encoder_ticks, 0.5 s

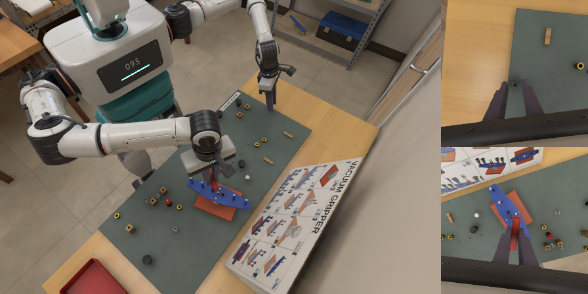R joints 109 8 -103 67 -69 88 72, 525 -23 180, 0 0 -100, -27 -96 0, 15. L joints 94 87 -102 121 -105 77 -118, 392 419 49, 19 9 -98, 42 -91 0, 30. Torso joints 336. Base. Camera 774 -196 863, -39 33 -86, 67 74 -2
3291,2138,878,2811,1267,3054,2871,15,3122,3035,884,3429,857,2926,701,30,336,0,0,2048

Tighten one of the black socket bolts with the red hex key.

3338,2125,794,2812,1343,3006,3556,0,3123,3034,885,3428,859,2927,700,30,335,0,0,2048
